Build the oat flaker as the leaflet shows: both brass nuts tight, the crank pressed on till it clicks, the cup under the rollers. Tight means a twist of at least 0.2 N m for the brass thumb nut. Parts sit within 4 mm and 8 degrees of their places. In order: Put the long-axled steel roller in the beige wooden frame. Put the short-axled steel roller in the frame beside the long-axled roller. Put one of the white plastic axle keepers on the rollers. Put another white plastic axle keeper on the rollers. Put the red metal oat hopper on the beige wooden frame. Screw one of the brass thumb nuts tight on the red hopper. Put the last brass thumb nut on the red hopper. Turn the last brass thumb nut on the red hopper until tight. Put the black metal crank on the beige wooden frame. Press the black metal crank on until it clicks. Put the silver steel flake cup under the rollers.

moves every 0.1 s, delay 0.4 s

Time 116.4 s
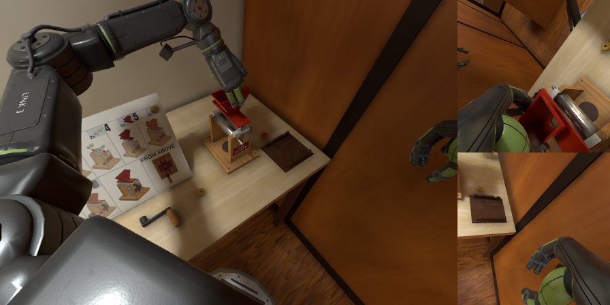C552 R598581307497598482518518597028t515525624i524568625m507569625r490540566l479539559e631538224 L501589375519591536445479581049t516486624i524422626m507422625r490457556l478459551e424544333 E525552

hold
hold
L500498499
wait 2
L499498499
hold
L499500499
L499502499
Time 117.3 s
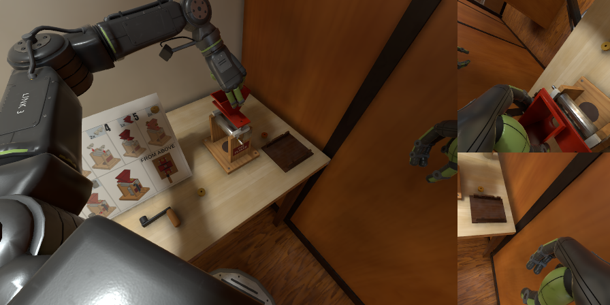C552 R598581307497598482518518597028t515525624i524568625m507569625r490540566l479539559e630538224 L501589376519591536445479581049t516486624i524422626m507422625r490457556l478459551e424544333 E525552

L499504498
L499504498
L499504498
L500503499
L500504499
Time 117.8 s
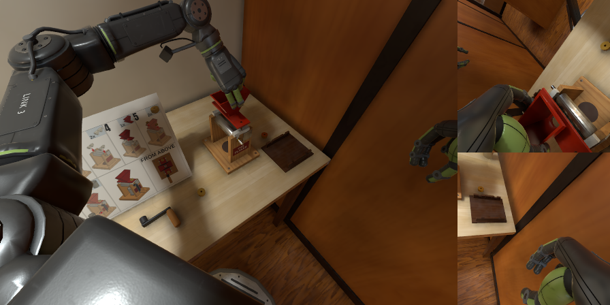C552 R598581307497598482518518597028t515525624i524568625m507569625r490540566l479539559e630538224 L501591376519591536445479581049t516486624i524422626m507422625r490457556l478459551e424545333 E525552

L500504498
L499504498
L499503499
L499504499
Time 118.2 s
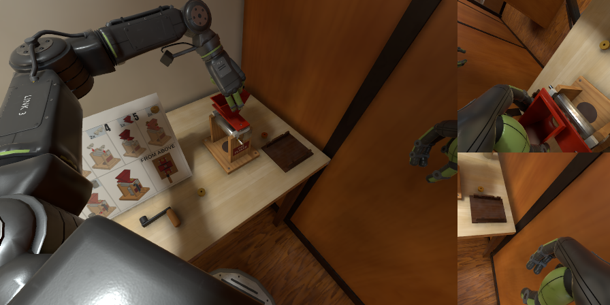C552 R598581307497598482518518597028t515525624i524568625m507569625r490540566l479539559e630538224 L501593376519591536445479581049t516486624i524422626m507422625r490457556l478459551e423546333 E525552

L500504499
L500504498
L500502498
hold
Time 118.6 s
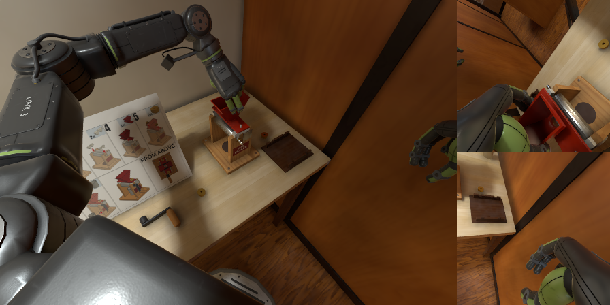C552 R598581307497598482518518597028t515525624i524568625m507569625r490540566l479539559e630538224 L500596376519591536445479581049t516486624i524422626m507422625r490457556l478459551e423547333 E525552

hold
L500498499
hold
hold
hold
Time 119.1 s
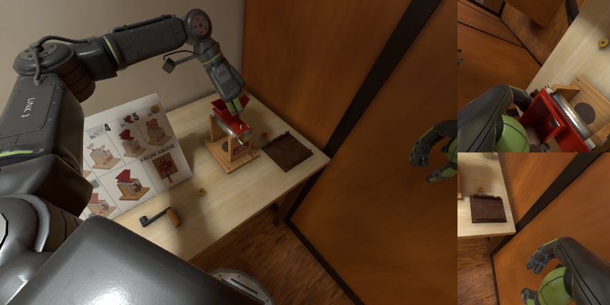C552 R598581307497598482518518597028t515525624i524568625m507569625r490540566l479539559e631538224 L501597375519591536445479581049t516486624i524422626m507423625r490457556l478459551e423548333 E525552

L499499499t500488499i499507499m500507498
Lt500498500i500501500m500501500
Lt500502500i500498500m500498500
Lt500504500i500496500m500496500
Lt500507500i500491500m500491500r500501501l500501501
Lt500508500m500491500r500503503
L500499499t499504500m500494500r500502506l500501504
Li500499500r500501504
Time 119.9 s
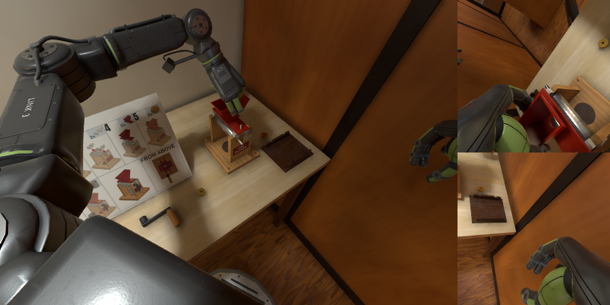C552 R598581307497598482518518597028t515525624i524568625m507569625r490540566l479539559e630538224 L501597375519591536445479581054t516489624i524420626m507420625r490457556l478459551e423548334 E525552

Lt499499500r500500503l501501506
Lt500499500r500500502
Lr500500502l500500503
Lr500500502l500500502
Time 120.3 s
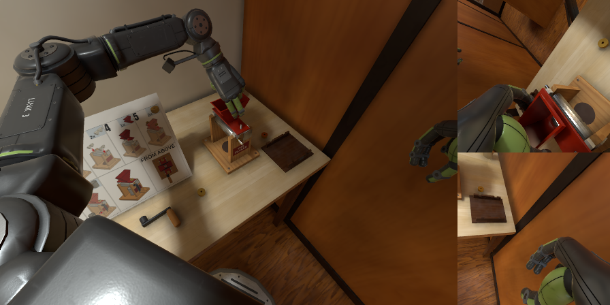C552 R598581307497598482518518597028t515525624i524568625m507569625r490540566l479539559e630538224 L501597376519591536445479581068t515495624i524412626m507412625r490460561l478460554e423548334 E525552

Lr500500502
L499496499r500500502
L499489499r500500502l501500501
L499481499
L498475499
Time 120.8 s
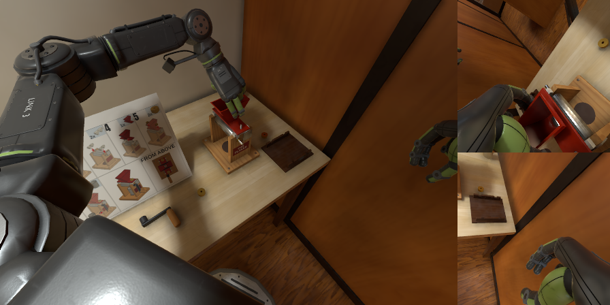C552 R598581307497598482518518597028t515525624i524568625m507569625r490540566l479539559e630538224 L501597376519591536445479581067t515494624i524412626m507412625r490460564l478461559e423548334 E525552

L498474499
L499479499
L500485500
hold
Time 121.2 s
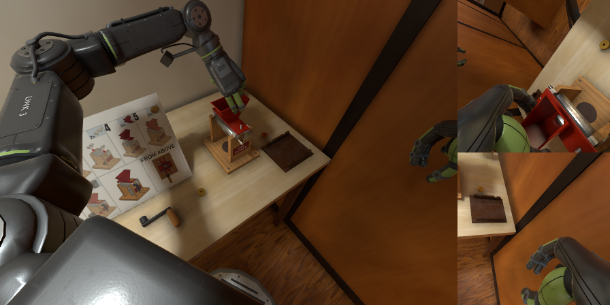C552 R598581307497598482518518597028t515525624i524568625m507569625r490540566l479539559e630538224 L500590376519591536445479581067t515494624i524412626m507412625r490460566l479461560e423545333 E525552

L499498499
hold
hold
Lm500501500
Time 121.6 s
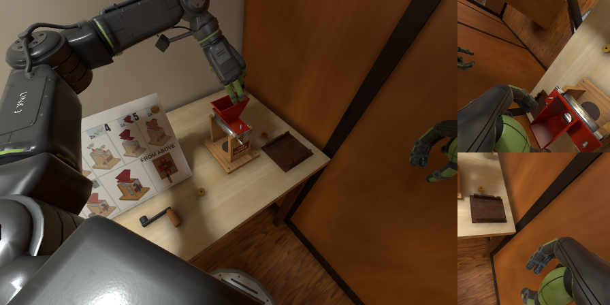C552 R598581307497598482518518597028t515525624i524568625m507569625r490540566l479539559e630538224 L500584376519591536445479581067t515494624i524412626m507412625r490460566l479461560e424543334 E525552

Lt500503500i498496500m499510497
Lt500509500i496489500m498526486
Lt500515499i493485498m499540464
Lt500515499i493487498m500532457
Lm501517468
Li498497499
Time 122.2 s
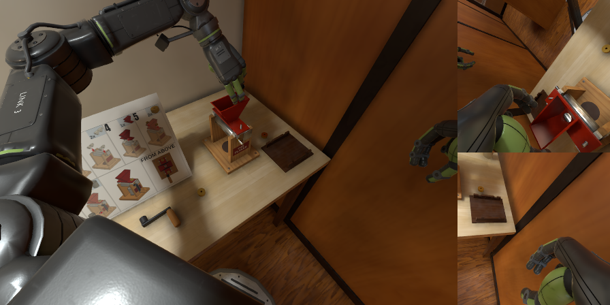C552 R598581307497598482518518597028t515525624i524568625m507569625r490540566l479539559e630538224 L500584376519591536445479581067t515497625i522408626m506424621r490460566l479461560e424543334 E525552

Lm501502493
hold
hold
L496496490499497500500t500485502i500515502m500500499
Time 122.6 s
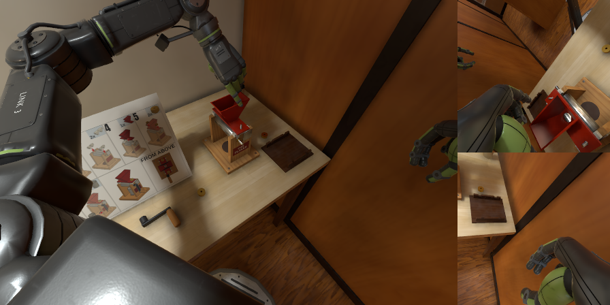C552 R598581307497598482518518597028t515525624i524568625m507569625r490540566l479539559e630538224 L500584376519591536445479581071t515512623i515395624m506456579r490460566l479461560e424543333 E525552

L491494481498492501500t500483502i500518502e484495493
L487492472496487501500t500485501i500516501e477494489
L484491465495485501500t500490500i500511500e473496486
L482493462494484501500t500490500i500511500e472498484
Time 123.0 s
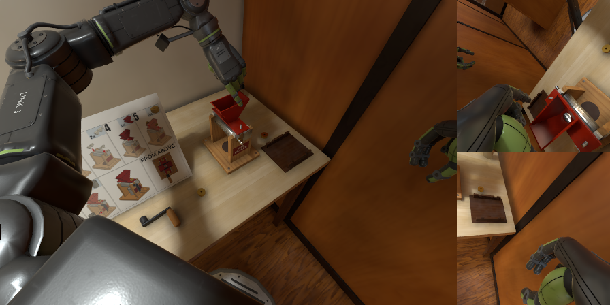C552 R598581307497598482518518597028t515525624i524568625m507569625r490540566l479539559e630538224 L499584374518591536444480580067t515509623i515398624m506457575r490460566l479461560e422543333 E525552

L482496461494483501500t500498500i500502500
L483500462493482501500t500493500i500504500m500500499l500500499
L483502463493483500500t500498500i500504500l500501500
L485508467493483499500i500505500
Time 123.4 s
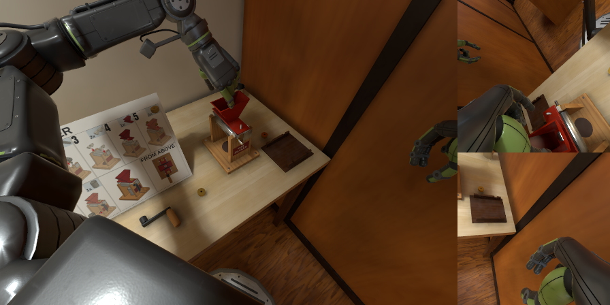C552 R598581307497598482518518597028t515525624i524568625m507569625r490540566l479539559e631538224 L493581360509594533428483568040t515492625i515417626m506457575r490460566l479461560e410541327 E525552

L487515471493483499500t500497500
L489523476493483499500t500496500m500500501
L491530481494483499500
L492536486494483498500t500495499i500506499m500499500l500499499
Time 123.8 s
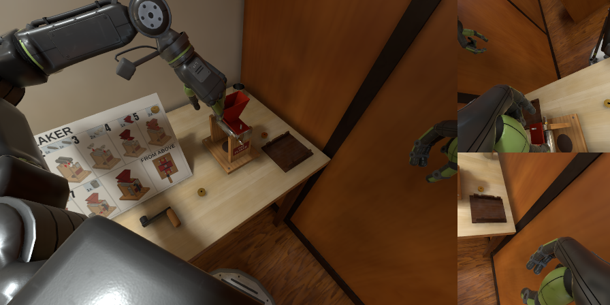C552 R598581308497598482518518597028t515525624i524568625m507569625r490540566l479539559e631538224 L485583345501597525413488548032t515487625i515423626m506457574r490460566l479461560e398543317 E525552

L493539488494483497500t500499500i500501500l500499500
L494541488494483497500
L494541488494483498500t500501500i500497500
L494541488495483498500
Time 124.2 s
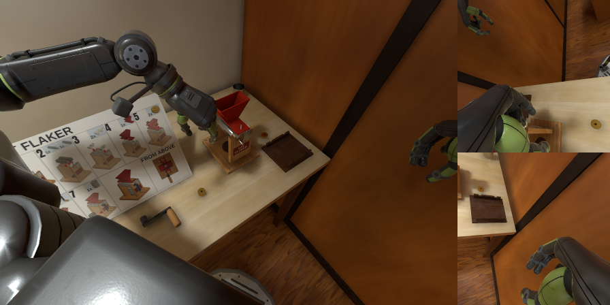C552 R598581308497598482518518597028t515525624i524568625m507569625r490540566l479539559e631538224 L481596336497599515403493524028t515483625i515424625m506457574r490460566l478461560e391548310 E525552

L494541489495483497500m500501500
L495541491496486498500
L497540493497490499500
L499534495
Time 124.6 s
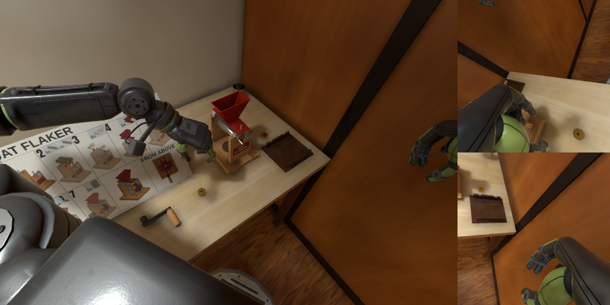C552 R598581308497598482518518597028t515525624i524568625m507569625r490540566l479539559e631538224 L479614331498600505400498498028t515483624i515424625m506456574r490460566l478461560e387551304 E525552

L499525498500499499500e504503507
L499513499e504499506
Le502499502
hold
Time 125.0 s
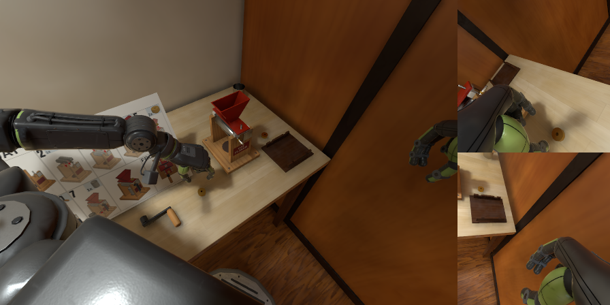C552 R598581308497598482518518597028t515525624i524568625m507569625r490540566l479539559e631538225 L478631328499600500402499483027t515482624i515424625m506457574r490460566l478461560e388554305 E525552

hold
L500508499
L499518500
L499523500
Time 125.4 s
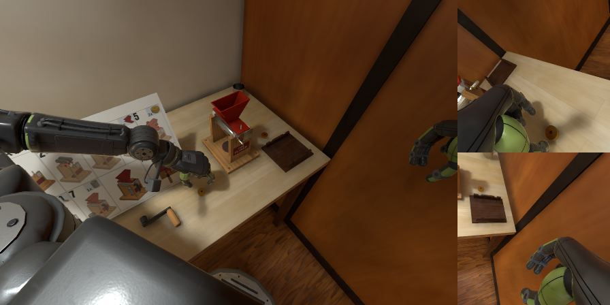C552 R598581308497598482518518597028t515525624i524568625m507569625r490540566l479539559e631538224 L477635328500600500402500483027t515482624i515424625m506457574r490460566l478461560e388554306 E525552

L500522499
L500519498
L499514499500499500500
L499507499
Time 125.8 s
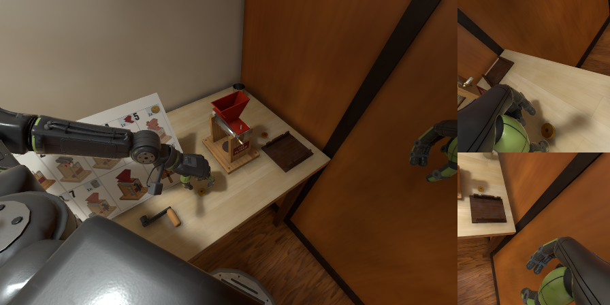C552 R598581308497598482518518597028t515525624i524568625m507569625r490540566l479539559e631538224 L477642328500600500402500483027t515482624i515424625m506457574r490460566l478461560e390556308 E525552

L500502499
hold
hold
Lt500495500i500504500
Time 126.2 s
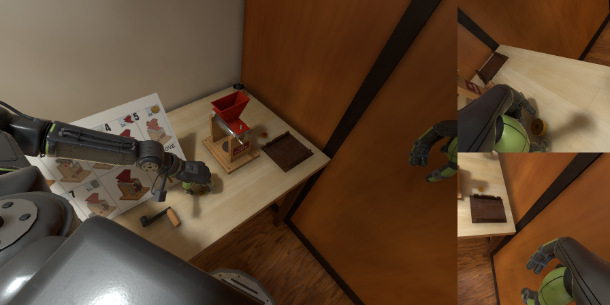C552 R598581308497598482518518597028t515525624i524568625m507569625r490540566l479539559e631538224 L477648328500600500402500482027t515482624i515424625m506457574r490460566l478461560e392558310 E525552

hold
Lt500495500i500504500
Lt500496500i500504500
Lt500496500i500504500
Lt500496500i500504500
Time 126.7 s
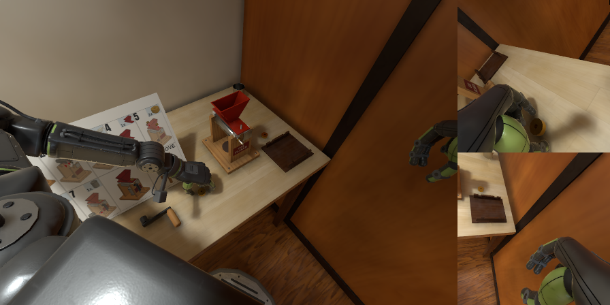C552 R598581308497598482518518597028t515525624i524568625m507569625r490540566l479539559e631538224 L477648328500600500402500482025t515481624i515425625m506457574r490460566l478461560e392559310 E525552

Lt500496500i500504500
Lt500496500i500504500
Lt500496500i500504500
Lt500496500i500499500
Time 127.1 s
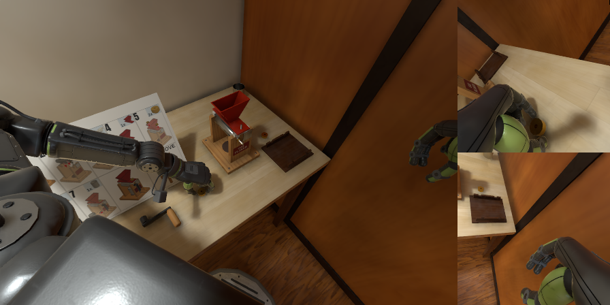C552 R598581308497598482518518597028t515525624i524568625m507569625r490540566l479539559e631538224 L477648328500600500402500482017t515475624i515430625m506457574r490460566l478461560e392559310 E525552

Lt500497499i500503499
Lt500493498i501507498m500500498r500500498l501500498
Lt500490497i501512497m500500497r500500497
Lt501490497m500500497l501500497
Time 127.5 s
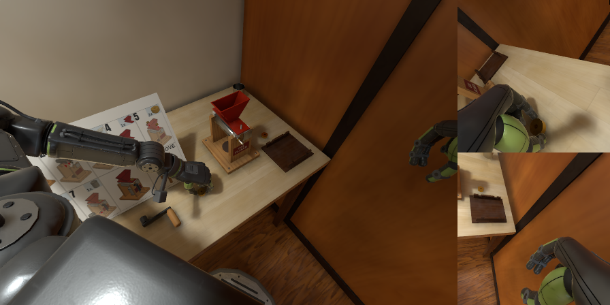C552 R598581308497598482518518597028t515525624i524568625m507569625r490540566l479539559e631538224 L477648328500600500402500482012t515471625i515432625m506457574r490460566l478461560e392559310 E525552

Lt501489497i501511497m500500497r500500497
Lm500500497r500500497l501500498
Lt501494499i501507499m500500497l501500498
Lt501496499i501505499m500500497r500500497l500500498
Lm500500497l500500498
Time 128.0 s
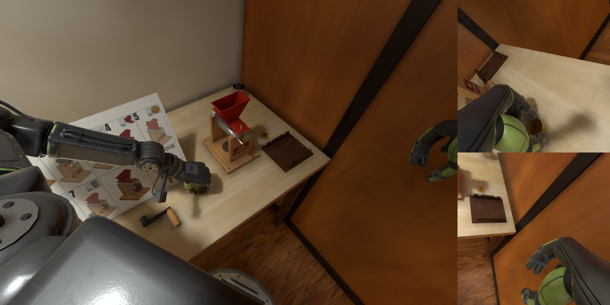C552 R598581308497598482518518597028t515525624i524568625m507569625r490540566l479539559e631538224 L477648328500600500402500482010t515470624i515434625m506457571r490460563l479460557e392559310 E525552

Lm500499498r500499498l500499498
Lt500495499
hold
hold
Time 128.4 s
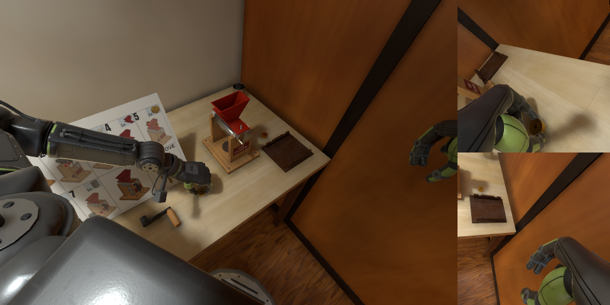C552 R598581308497598482518518597028t515525624i524568625m507569625r490540566l479539559e631538224 L477648328500600500402500482011t515471624i515434625m507457567r490460560l479460555e392559310 E525552

L500488499
L500475499
L500465500
L501459502500498500500
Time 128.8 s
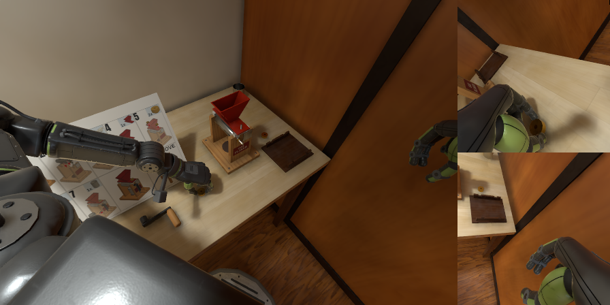C552 R598581308497598482518518597028t515525624i524568625m507569625r490540566l479539559e631538224 L477648328500600500402500482012t515471624i516434625m507456566r490459559l479459553e392559310 E525552

L502454506500495500500
L503452509500493500500i500504499r500499500
L504450512500492500500
L504450513500491500500t501493498i501506499
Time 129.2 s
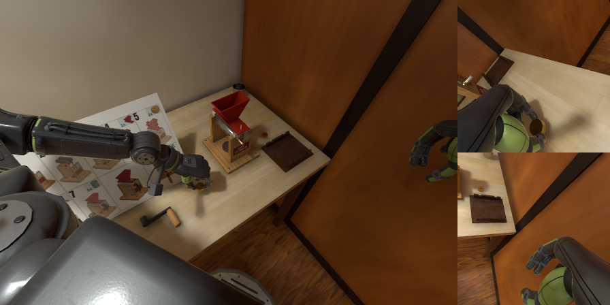C552 R598581308497598482518518597028t515525624i524568625m507569625r490540566l479539559e631538224 L477635329500600500402500481012t515471624i516434625m507456566r490459559l479459553e388554306 E525552

L504450513500490500500t501492498i501507498m500500499r499499499l500499499
L504450513499490500500t501495499i501505499
L504450513499490500500i500505499
L504452516500490500500m500500501l500501501
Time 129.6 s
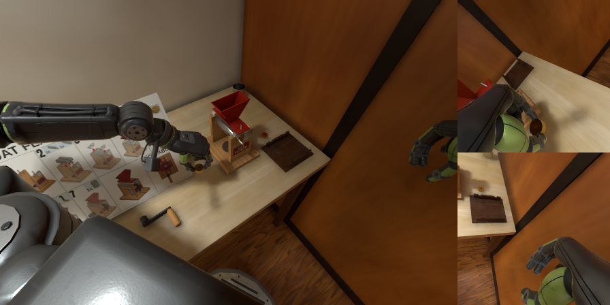C552 R598581308497598482518518597028t515525624i524568625m507569625r490540566l479539559e631538224 L479614334500600500405500469011t515471624i515434625m507456566r490459559l479459553e386551302 E525552

L506456523500489500500t500495499r500500501e512489515
L509462530500488500500e515487520
L511473538500489501500
L512484544500489501500t500494499i501506499
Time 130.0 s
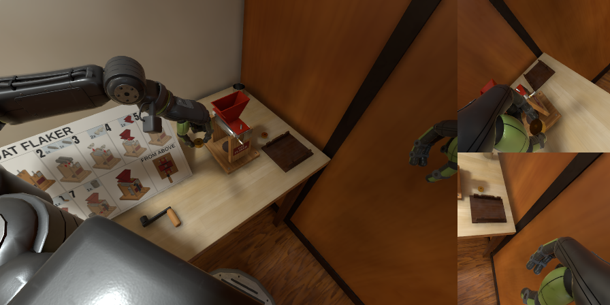C552 R598581308497598482518518597028t515525624i524568625m507569625r490540566l479539559e631538225 L480592340500600500411500455011t516471624i515434625m507456565r490458558l478459552e387548305 E525552

L512492547501489500500
L512499548501490500500t500493498i501508498m500500499r500500499l501499499
L512503548501490500500t500492498i501509498r500499498e527494522
L512507546501490500500t500490497i501510497m500499498l500499498
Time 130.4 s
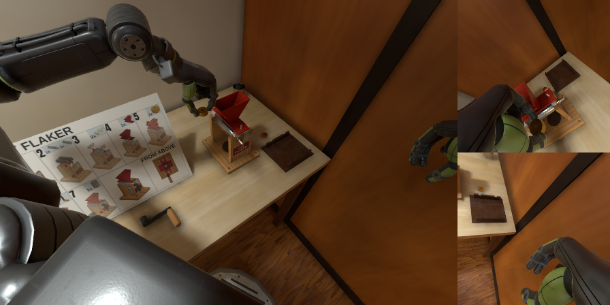C552 R598581308497598482518518597028t515525624i524568625m507569625r490540566l479539559e631538224 L485580357500600499420499440011t515471624i515433625m507456566r490458559l478460553e396544315 E525552

L510514542502491500500t501489497i502511497r500499498
L508522535502493500500t501488497i501512497m500499498
L505528521501496500500i502512497
L502531508501498500500
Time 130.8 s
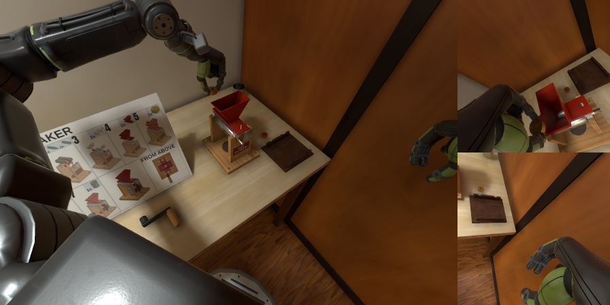C552 R598581308497598482518518597028t515525624i524568625m507569625r490540566l479539559e631538224 L490581378500600499430499429011t515471624i515434625m507456565r490457557l478459552e407541324 E525552

L499528501
L499522499t501492498i501508498
L499512499t501495499i500505499m500500501
Lm500501502r500500501l501500501
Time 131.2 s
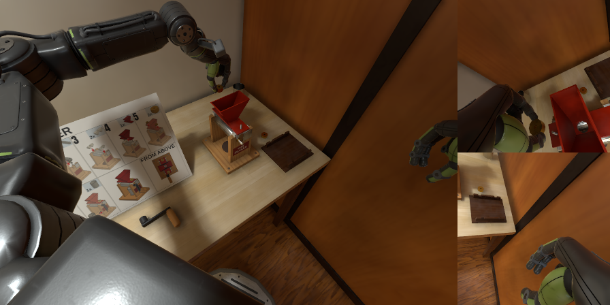C552 R598581307497598482518518597028t515525624i524568625m507569625r490540566l479539559e630538224 L493593388500600499435499424011t515470624i516435625m507455563r490457556l478458551e413545328 E525552

L500499499r500501502
Lm500501502
hold
L500501498
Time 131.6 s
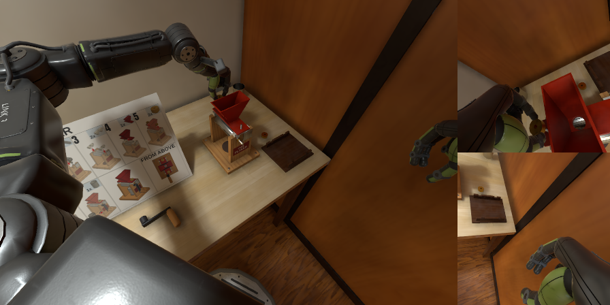C552 R598581307497598482518518597028t515525624i524568625m507569625r490540566l479539559e631538224 L492599388500600500435500424011t515471624i515434625m507455563r490457556l478458551e413547328 E525552

L501503498
L501504498
L501504498
L501505498m500500501l500501501
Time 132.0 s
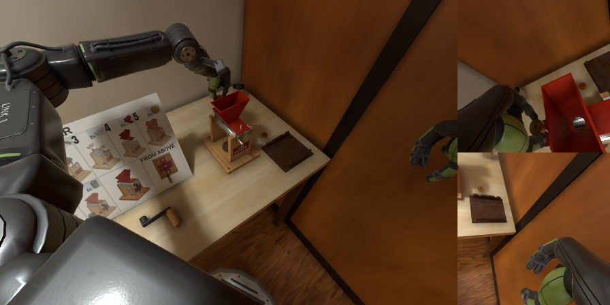C552 R598581307497598482518518597028t515525624i524568625m507569625r490540566l479539559e631538224 L493600388500600500435500424011t515471624i515434625m507456565r490458558l479458552e413548328 E525552

L500505499e502500501
L499504499e502498501
L500504499
L500504499
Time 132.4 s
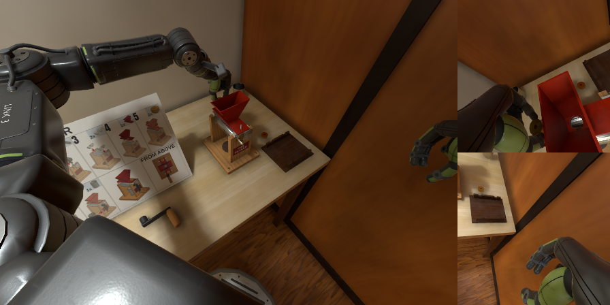C552 R598581307497598482518518597028t515525624i524568625m507569625r490540566l479539559e631538224 L493602388500600500435500424011t515471624i515434625m507456565r490458558l478459553e413548328 E525552

L500505499
L499505499
hold
L500499499
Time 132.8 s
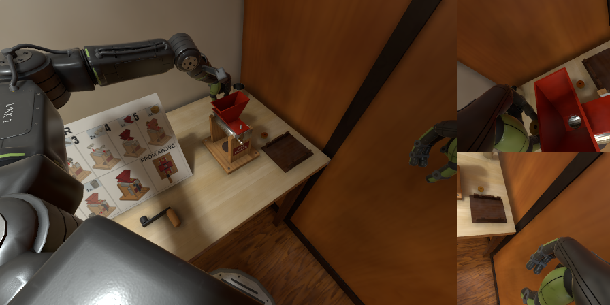C552 R598581307497598482518518597028t515525624i524568625m507569625r490540566l479539559e631538224 L493605388500600500435500424011t515471624i515434625m507456566r490458558l478459553e413548329 E525552

Lt500493498i501506498
Lm500499499l501500499
Lt500492498r500500499
Li500506499l500499499
hold
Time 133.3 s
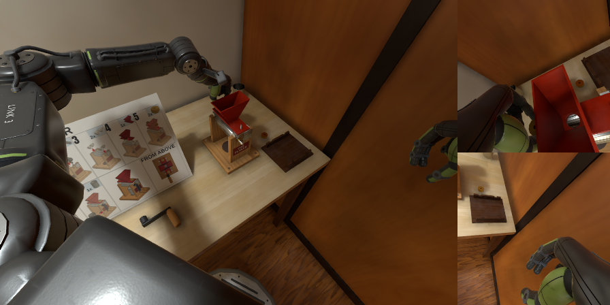C552 R598581308497598482518518597028t515525624i524568625m507569625r490540566l479539559e631538224 L493606388500600500435500424011t515471624i515435625m507456566r490458558l478459553e413549329 E525552

Lt500493499
L499499499500502499500t500497499i500503499
L499499500499503498500t500501500i501500500l501501500
L498500500498504498500t500502500i500498500
L498500500497506498500
L498500500497506497500i500499500
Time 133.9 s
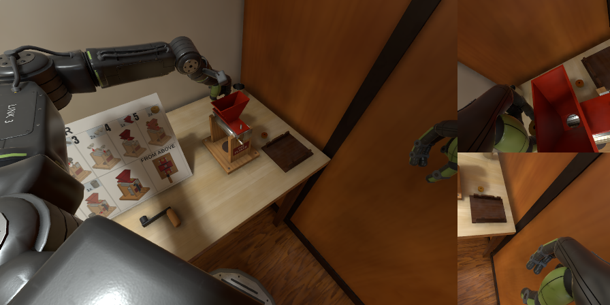C552 R598581308497598482518518597028t515525624i524568625m507569625r490540566l479539559e631538224 L493606388500600500434500424011t515471624i515435625m507455565r490458557l478459552e413549329 E525552

L499499500497506497500
L498499500497506497500i500501500
L499499500497506497500
L499500500497506497500
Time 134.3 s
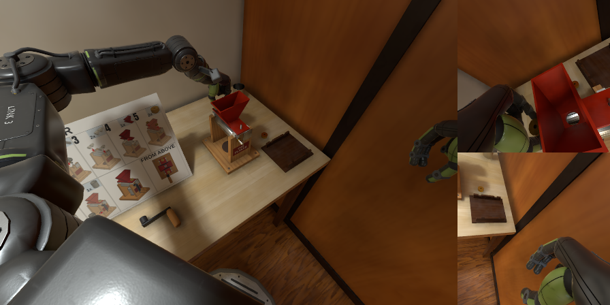C552 R598581308497598482518518597028t515525624i524568625m507569625r490540566l479539559e631538224 L493606388504600496429500430014t515473624i515433625m507455565r490458557l479460552e413550328 E525552

L499500500497506497500
L499499500497506497500
L499499500497506498500
L500499499498504498500
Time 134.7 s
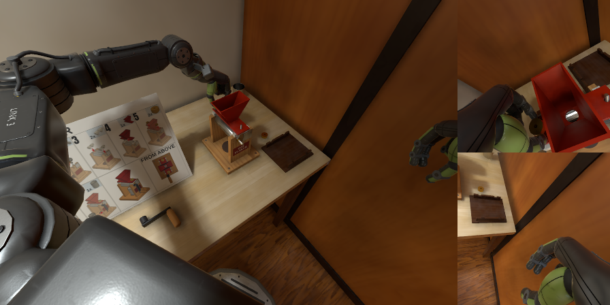C552 R598581307497598482518518597028t515525624i524568625m507569625r490540566l479539559e631538224 L493606388507599491423500437014t515473624i515433625m507455565r490458557l479460552e413552329 E525552

L500499499i501501499
hold
hold
L489499502500499501500
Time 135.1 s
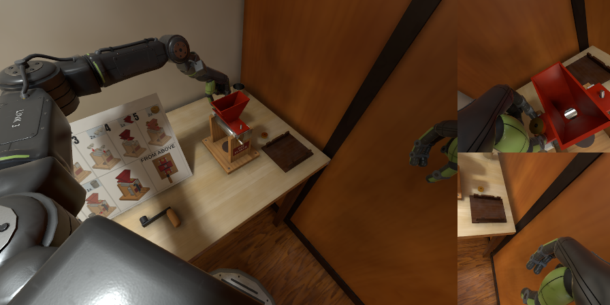C552 R598581307497598482518518597028t515525624i524568625m507569625r490540566l479539559e631538224 L493606389510598486418500443014t515473624i515433625m507455565r490458557l479460552e414553329 E525552

L481500503
L489500496i499503500
L503500487i500505500
L510500482i500507500
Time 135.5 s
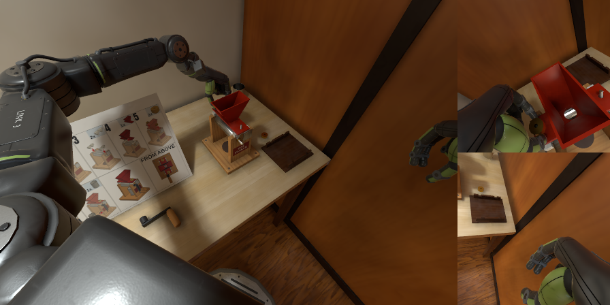C552 R598581307497598482518518597028t515525624i524568625m507569625r490540566l479539559e630538224 L491606389510598486418500443015t515473624i516431625m507455565r490458557l479460552e414554329 E525552

L514500479i502510499
L518500491i502514498e510495506
L519499507i502514497e521496512
L509498516t500501500i501503499m500500502r500500502l500500501e518502509
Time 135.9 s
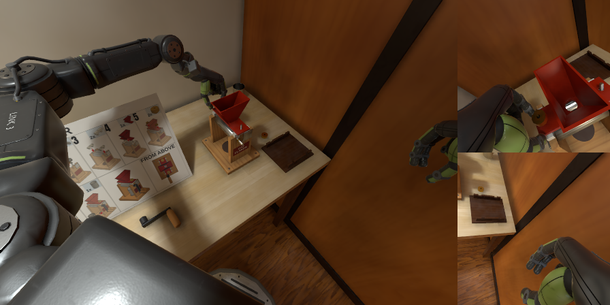C552 R598581307497598482518518597028t515525624i524568625m507569625r490540566l479539559e631538223 L490606386511599486419501442018t515473624i513424626m507455565r490458557l479460552e412553327 E525552

L495499517t500502500i500496501r500500503l500502502
L488499517i499494501r500500503l501502503
L487499516t493497499m500500502l501501502
L483499503t493492498m500500502r500500502
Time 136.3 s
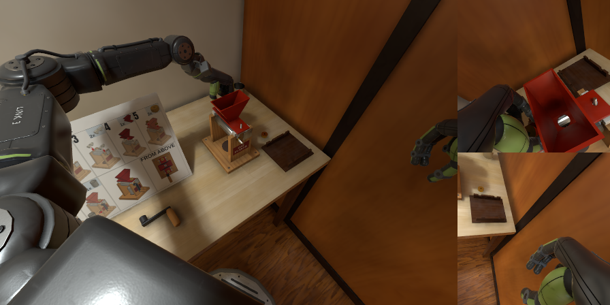C552 R598580308497598482518518597028t515525624i524568625m507569625r490540566l479539559e630537224 L496606388510598485418500443013t518475625i516439624m507455565r490458558l479460552e417552331 E525552

L481499488i500499500l500499501
L490499482t500498500m499500502r500500502l500500502
L504498482t501501501r500500502
L511499481m500500502l500500502
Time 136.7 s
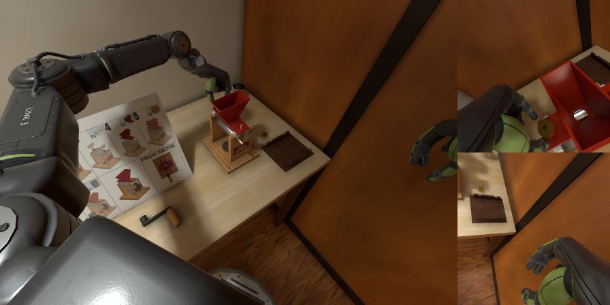C552 R598581308497598482518518597028t515525624i524568625m507569625r490540566l479539559e631538224 L491607393510598485418500443017t514476624i515433625m507455568r490458561l479461555e417553330 E525552

L514499480m500500502r500501501l500500502
L518499492i502510499m500500502r500501501
L520499508i502510499m500500502r500501501
L509499516i500502500r500501501l500500501e519499510
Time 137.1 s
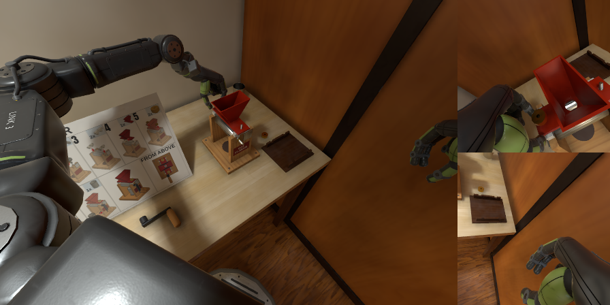C552 R598581307497598482518518597028t515525624i524568625m507569625r490540566l479539559e631538223 L490606386510599486418501442020t514475624i514424626m506455570r490458563l479461557e412553327 E525552

L494500517i499499501m500500502r500500502
L488499517i499498500r500500501
L488499515t495495499m500501501r500500501
L484499503t494492498m500501501
